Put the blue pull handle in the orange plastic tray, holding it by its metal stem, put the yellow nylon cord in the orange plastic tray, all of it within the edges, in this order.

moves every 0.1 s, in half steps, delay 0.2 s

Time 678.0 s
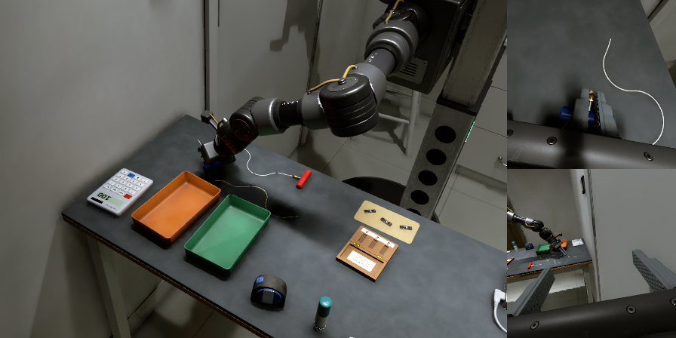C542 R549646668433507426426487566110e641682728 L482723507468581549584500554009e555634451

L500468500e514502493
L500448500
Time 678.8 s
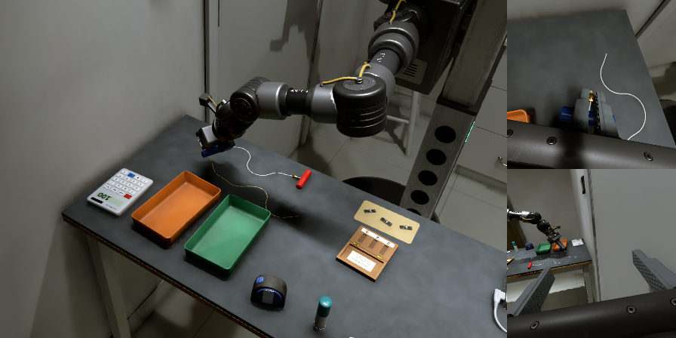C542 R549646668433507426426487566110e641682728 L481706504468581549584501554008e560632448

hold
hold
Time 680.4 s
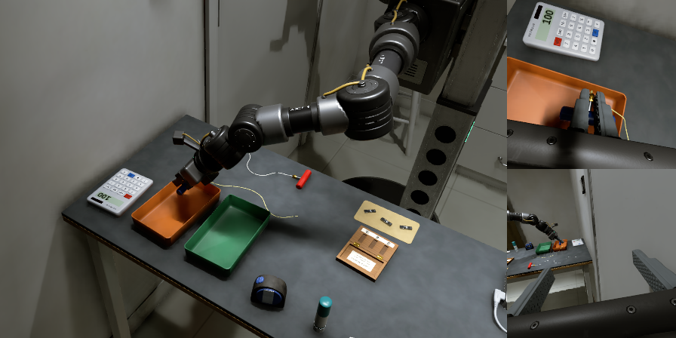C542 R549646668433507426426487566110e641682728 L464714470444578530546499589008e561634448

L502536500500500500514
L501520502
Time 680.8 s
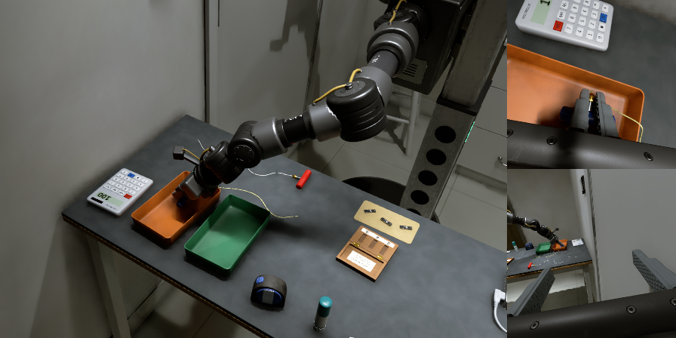C542 R549646668433507426426487566110e641682728 L464721470444578530547499588014e558636449

L500500500
hold
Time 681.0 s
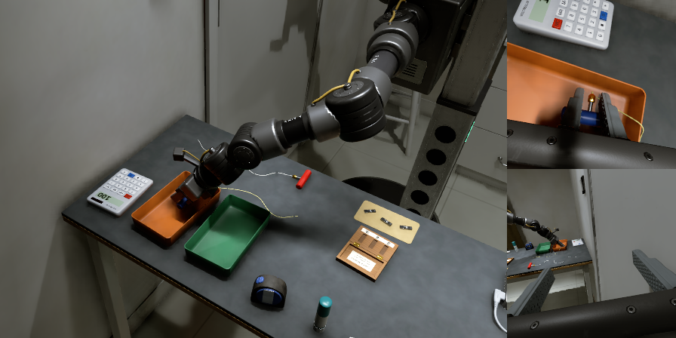C542 R549646668433507426426487566110e641682728 L464721470444578530547499589022e558636449

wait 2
L500480500
L502460500
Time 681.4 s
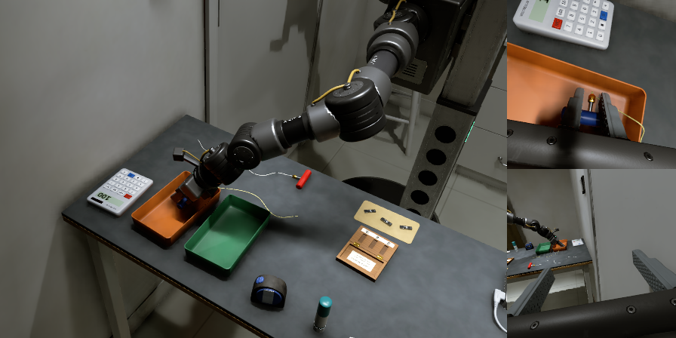C542 R549646668433507426426487566110e641682728 L464721470444578530547499589022e558636449

L508436500498498500500
L522426503497496497500e536484488
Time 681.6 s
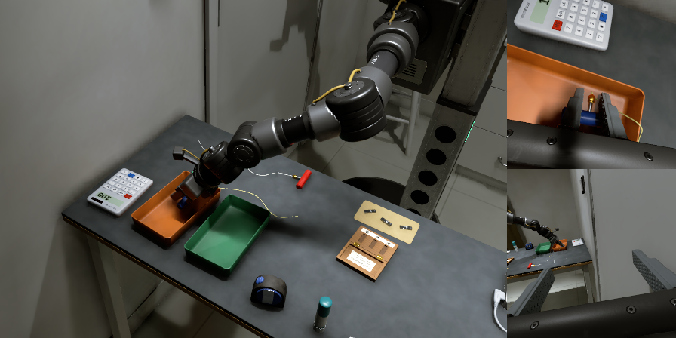C542 R549646668433507426426487566110e641682728 L464718470444578530546500589022e559635449

L552434506494494490500e552482481
L584454509493490484500e562474481
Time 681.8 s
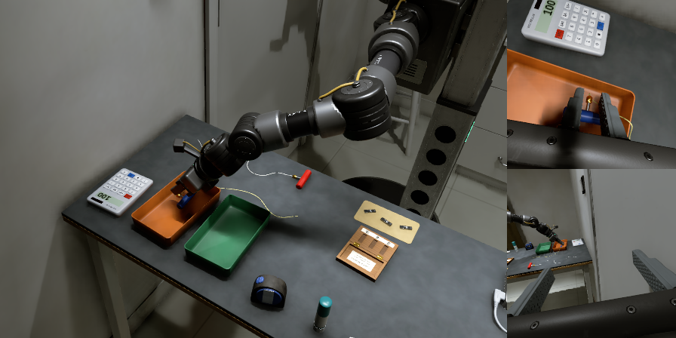C542 R549646668433507426426487566110e641682728 L465711470444578528545500589022e563633447

L610478513492488480500e563470484
L622496514491486477500e565470486
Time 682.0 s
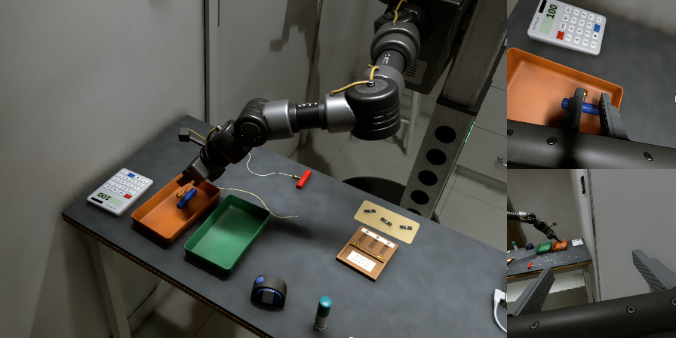C542 R549646668433507426426487566110e641682728 L472706471447581525543500590022e569631445

L624500514491486477500e558472491
L626502515491486475500e557468493
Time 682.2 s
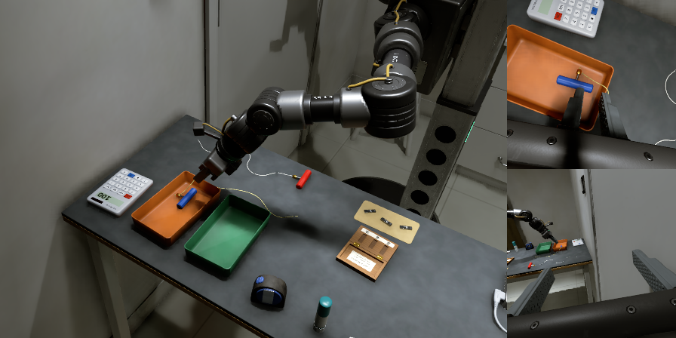C542 R549646668433507426426487566110e641682728 L484705472452585520538500592022e575628444

L624502514491486475500e548470497
L616502512493488476500e541472499
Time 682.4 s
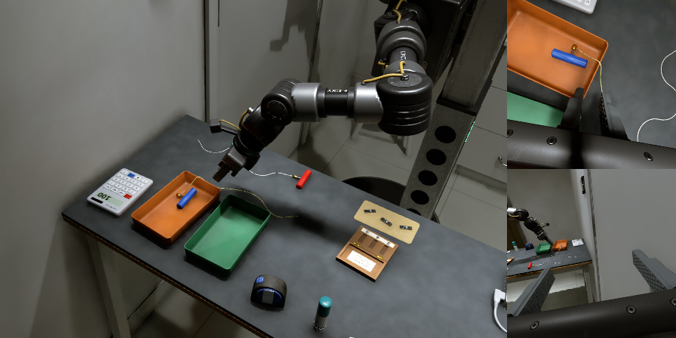C542 R549646668433507426426487566110e641682728 L496705473458589515534500594022e581625443

L594502511494490480500e533476499
L568504508497492485500e522482501
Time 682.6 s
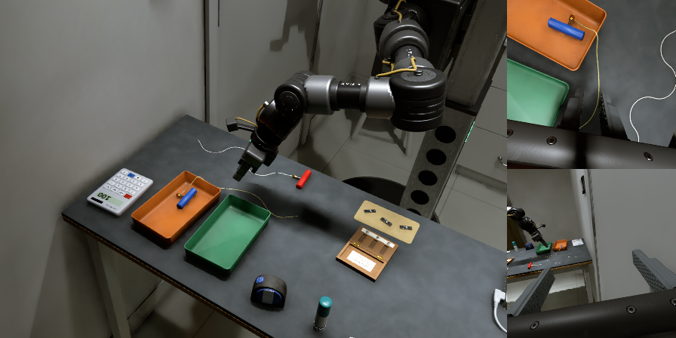C542 R549646668433507426426487566110e641682728 L507705475464593511530501595022e585622443

L537502507498496491500e510492500
hold
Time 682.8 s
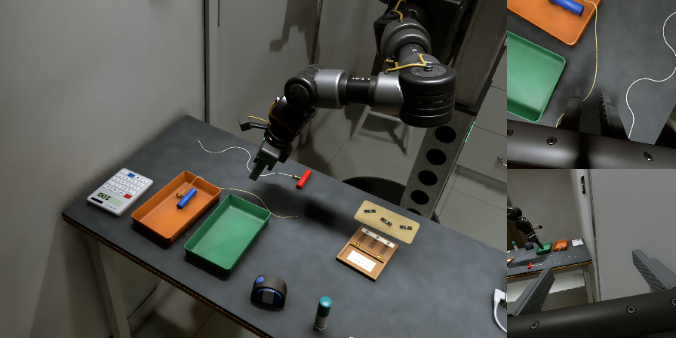C542 R549646668433507426426487566110e641682728 L514706475468594508527501596022e588620443

hold
L500502500
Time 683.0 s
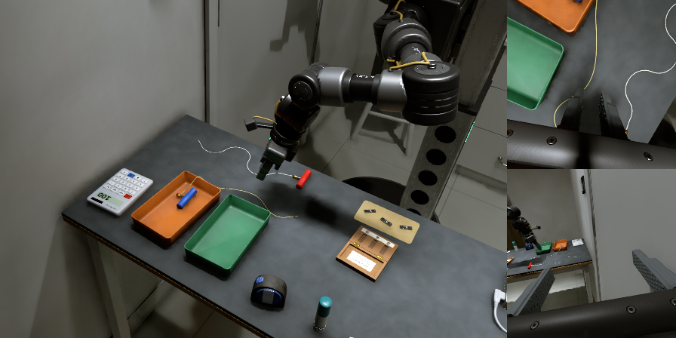C542 R549646668433507426426487566110e641682728 L516706476470595508527501596022e589620443

hold
L498506500500500498500
L496514501499502494500
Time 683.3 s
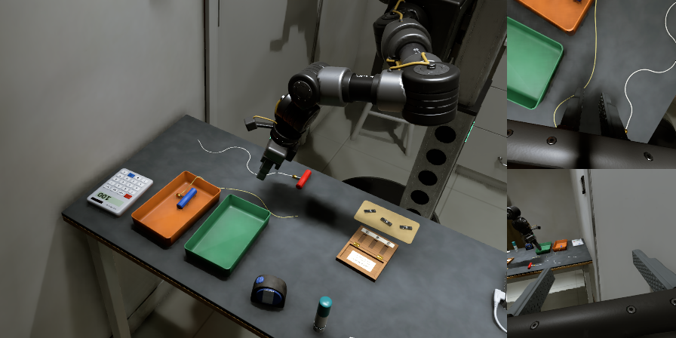C542 R549646668433507426426487566110e641682728 L516706476470595508527501596022e588620443

L491530502497506485500
L487546501493510478500
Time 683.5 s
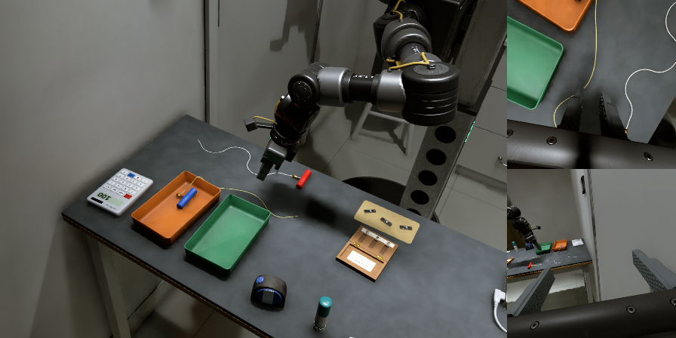C542 R549646668433507426426487566110e641682728 L516706476471595508527500596022e587620443

L485556501492512473500
L485558501492512473500
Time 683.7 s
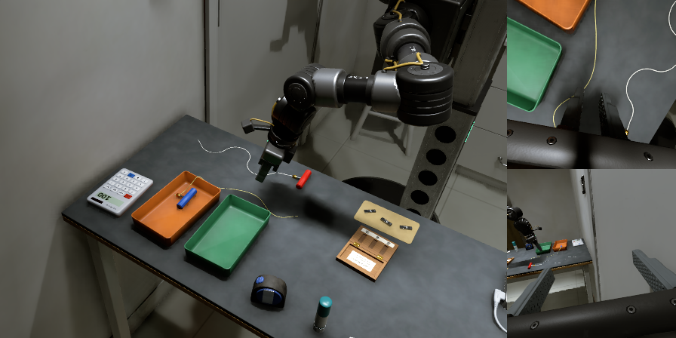C542 R549646668433507426426487566110e641682728 L515709476476597507529500596022e580621444

L487550501492510480500
L491542502495506487500
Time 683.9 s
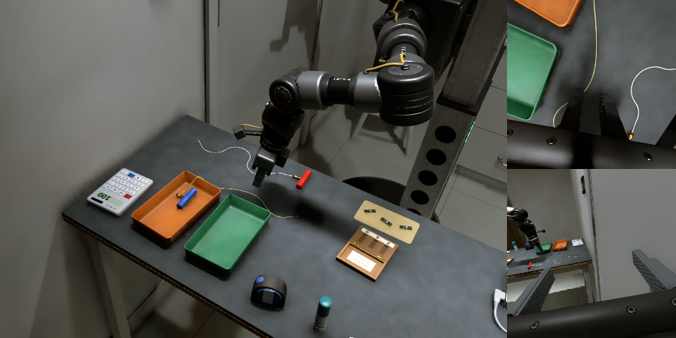C542 R549646668433507426426487566110e641682728 L514715476485599506533500594022e571623446

L494534501
L496528499
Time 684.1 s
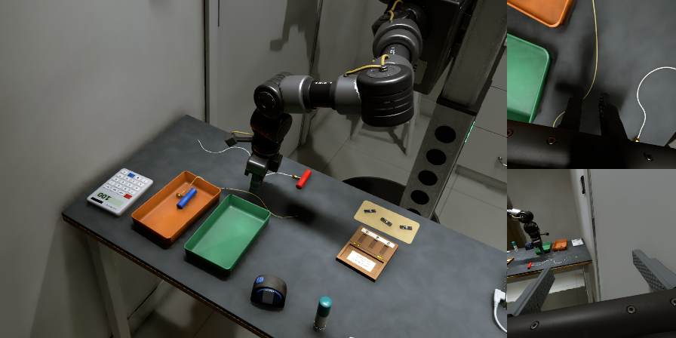C542 R549646668433507426426487566110e641682728 L513720476492600504536500593022e566626447

L498522500
hold
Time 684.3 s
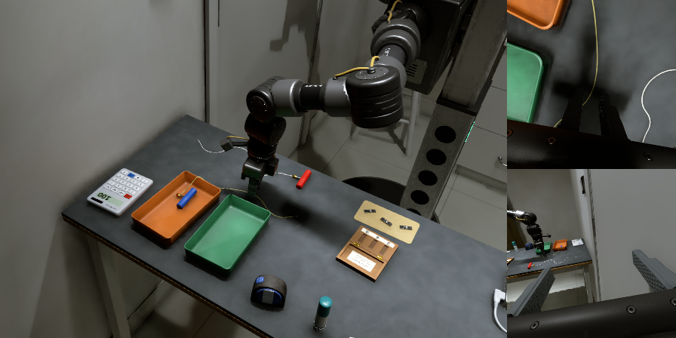C542 R549646668433507426426487566110e641682728 L512723476494600503536499593022e564627448

L500506500500500500478
hold
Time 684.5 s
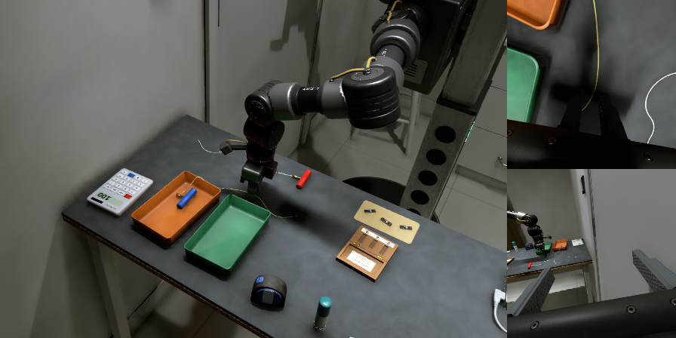C542 R549646668433507426426487566110e641682728 L512724476493600503536500593023e563627448

hold
hold
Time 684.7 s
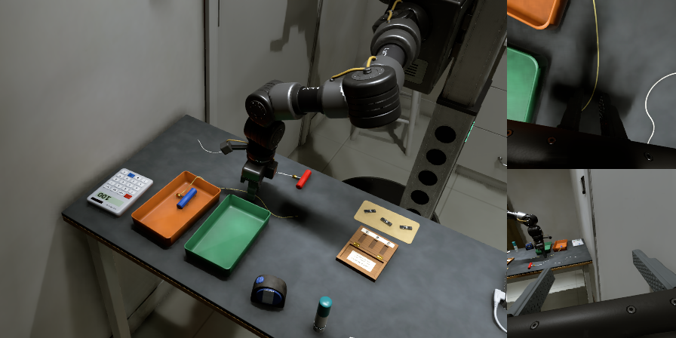C542 R549646668433507426426487566110e641682728 L512724476493600503536500593018e563627448

L501504504
L499494506501500502500
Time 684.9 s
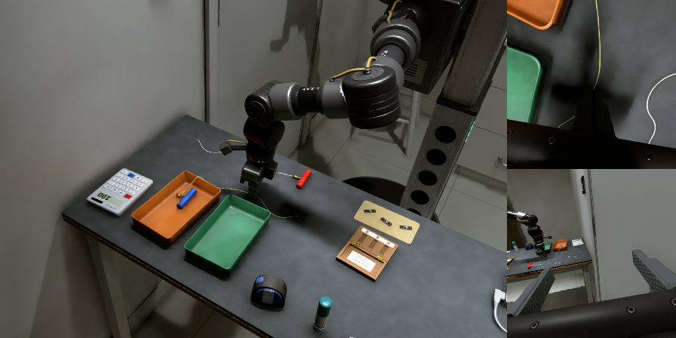C542 R549646668433507426426487566110e641682728 L512724475494600503536500593000e563627448

L497478505504500507500
L493454503507500516500
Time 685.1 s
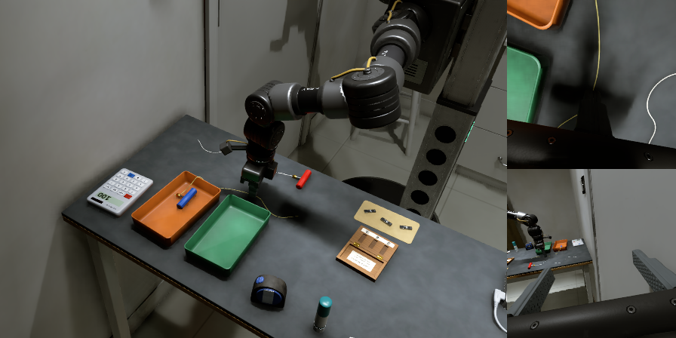C542 R549646668433507426426487566110e641682728 L512724476494600503536500593000e564627448

L490434498508500520500e561478483
L481430495509500523500e559486485
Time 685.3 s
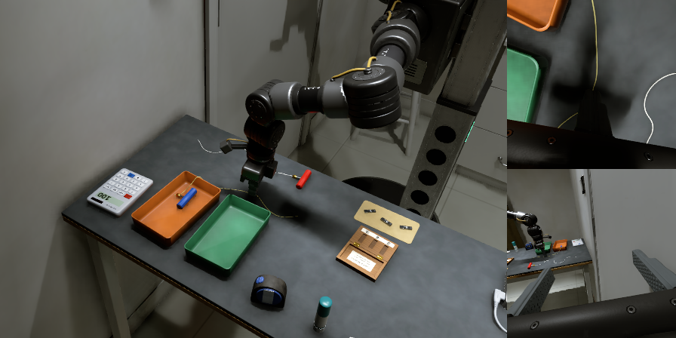C542 R549646668433507426426487566110e641682728 L511722476491599504536500593000e567625447

L471434493509500523500
L467450490508500518500
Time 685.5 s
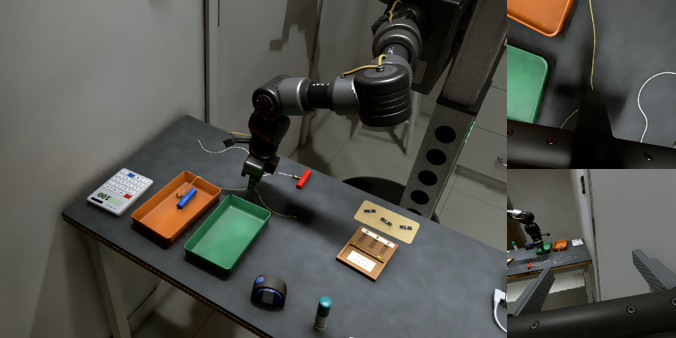C542 R549646668433507426426487566110e641682728 L510716476483598506536500593000e573623445

L471466491505500513500
L483482494504500509500
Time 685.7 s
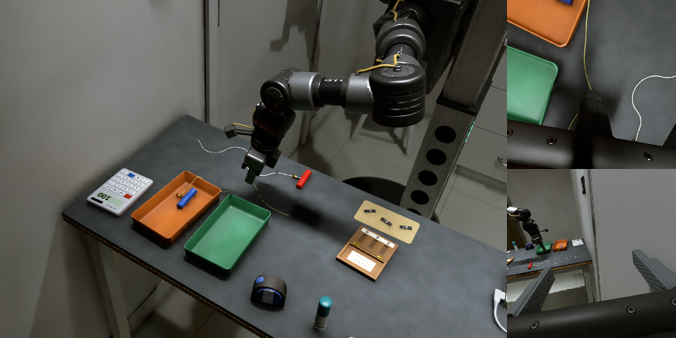C542 R549646668433507426426487566110e641682728 L507709475476597510536500593000e577622444

hold
hold
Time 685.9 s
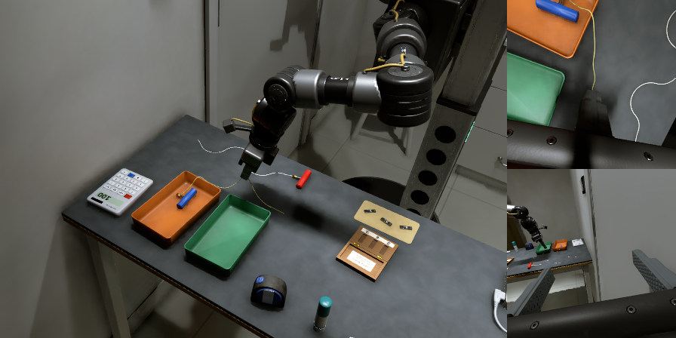C542 R549646668433507426426487566110e641682728 L505707474473596511537500593000e578622444

hold
hold
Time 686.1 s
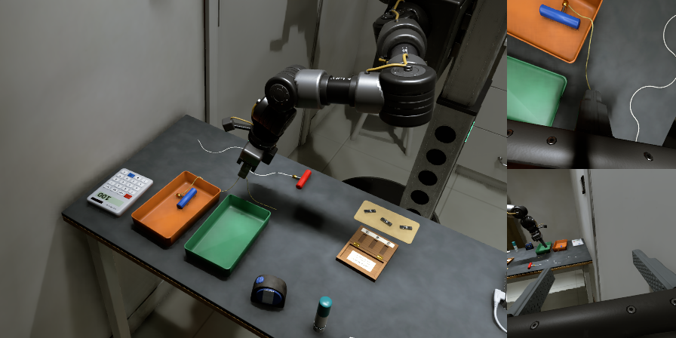C542 R549646668433507426426487566110e641682728 L504706474471595512536500593000e579622444

hold
hold
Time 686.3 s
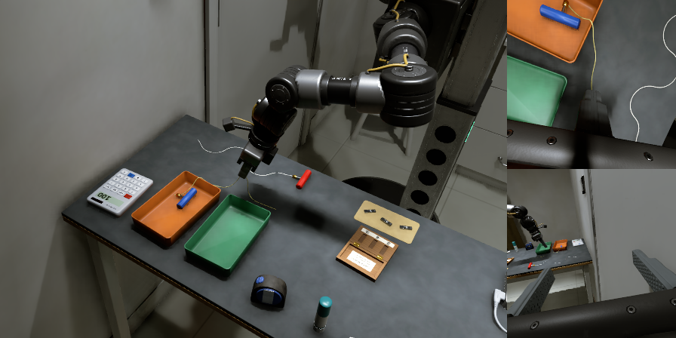C542 R549646668433507426426487566110e641682728 L504706474471595512536500593000e579622444

hold
hold
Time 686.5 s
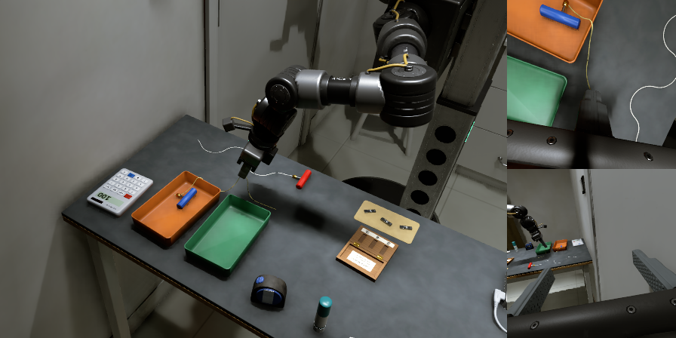C542 R549646668433507426426487566110e641682728 L504706474471595512536500593000e579622444

hold
hold
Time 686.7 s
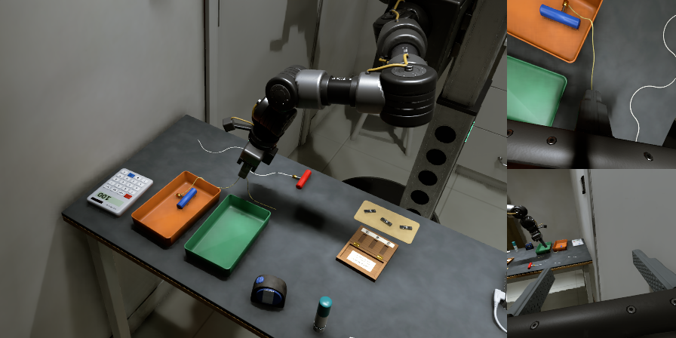C542 R549646668433507426426487566110e641682728 L504706474471595512536500593000e579622444

hold
hold
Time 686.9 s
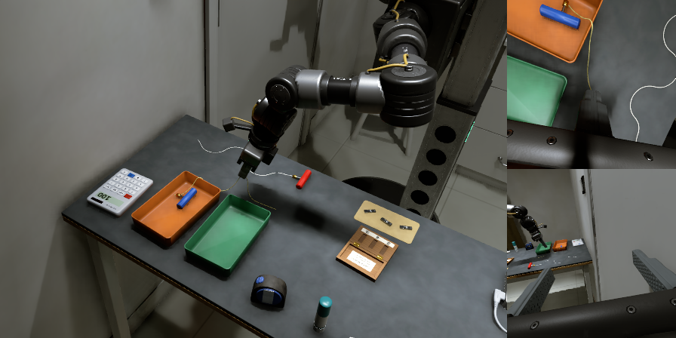C542 R549646668433507426426487566110e641682728 L504706474471595512536500593000e579622444

hold
hold
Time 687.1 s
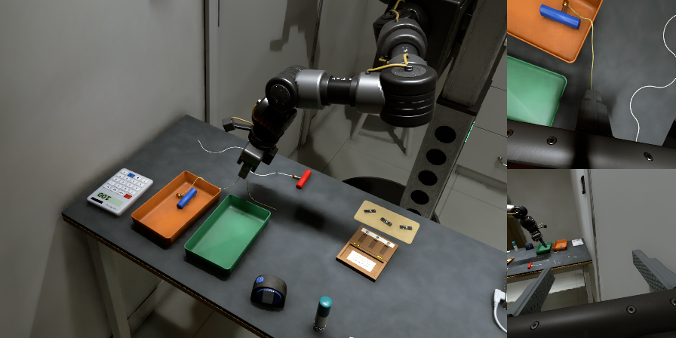C542 R549646668433507426426487566110e641682728 L504706474471595512536500593000e579622444

hold
hold
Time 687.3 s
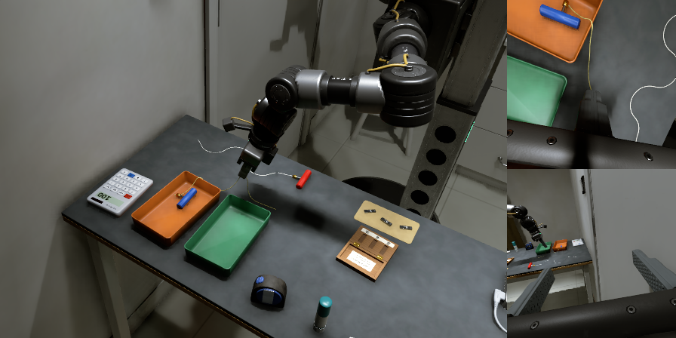C542 R549646668433507426426487566110e641682728 L504706474471595512536500593000e579622444

hold
hold
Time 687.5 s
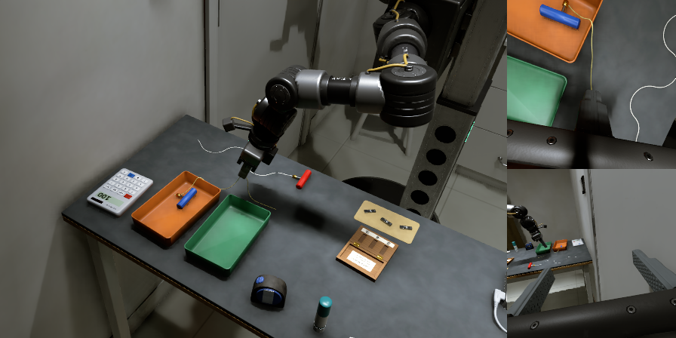C542 R549646668433507426426487566110e641682728 L504706474471595512536500593000e579622444

hold
hold
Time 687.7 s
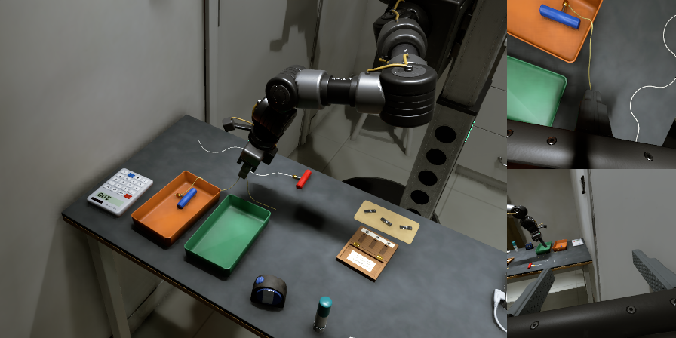C542 R549646668433507426426487566110e641682728 L504706474471595512536500593000e579622444

hold
hold
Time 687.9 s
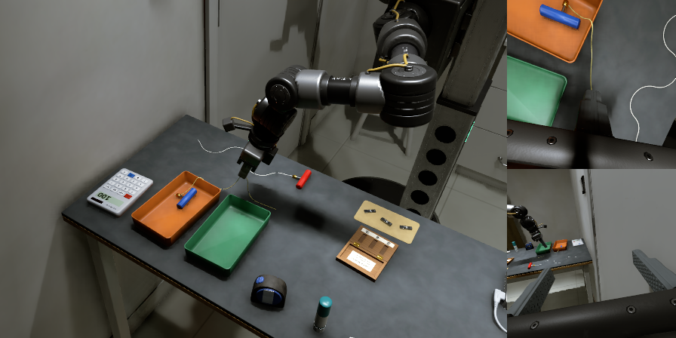C542 R549646668433507426426487566110e641682728 L504706474471595512536500593000e579622444

hold
hold
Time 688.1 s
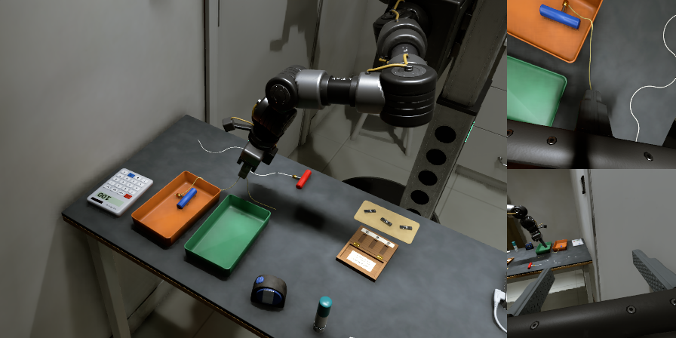C542 R549646668433507426426487566110e641682728 L504706474471595512536500593000e579622444

hold
hold
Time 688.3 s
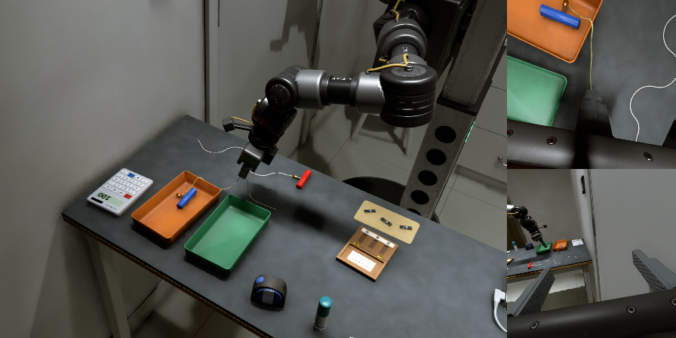C542 R549646668433507426426487566110e641682728 L504706474471595512536500593000e579622444

hold
hold
